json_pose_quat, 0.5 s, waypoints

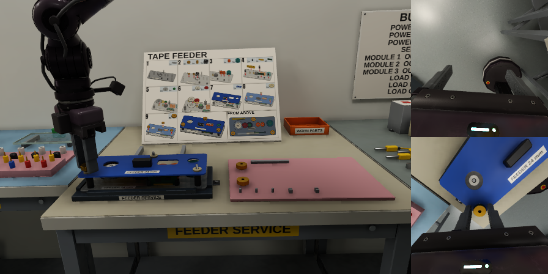R 553 5 69, 0 0 -100, -100 3 0, 32. L 486 356 158, 0 0 -100, 0 -100 0, 110. Base. Camera -14 278 307, 63 -71 -31, -76 -65 -4
{"right": {"position": [0.553, 0.005, 0.069], "rotation": [0.001, 0.695, -0.719, 0.000], "gripper": 0.032}, "left": {"position": [0.486, 0.356, 0.158], "rotation": [0.001, 1.000, 0.000, -0.001], "gripper": 0.110}, "base": [0.000, 0.000, 0.000]}

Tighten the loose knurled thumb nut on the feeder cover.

{"right": {"position": [0.552, 0.005, 0.069], "rotation": [0.002, 0.696, -0.718, 0.000], "gripper": 0.000}}
